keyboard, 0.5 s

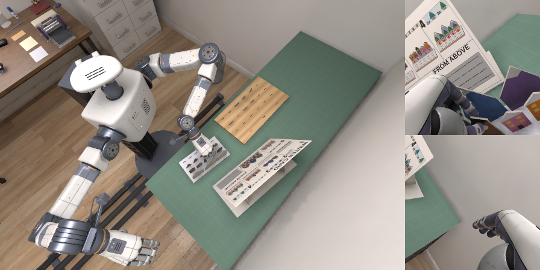R -258 713 -52, 0 100 0, 95 0 -32, 96, tips 15 -12 123, 21 106 124, 4 106 125, -13 107 122, -28 104 102. L -58 990 303, 13 98 -17, -66 21 72, 0, tips 15 -36 124, 16 -58 125, 7 -44 74, -10 -40 66, -22 -40 60. Base. Camera 1877, -7 92 39, 100 8 0

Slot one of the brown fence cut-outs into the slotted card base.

L> a1 r20 w2 z3 thumb 0 3 0 index 0 -3 0
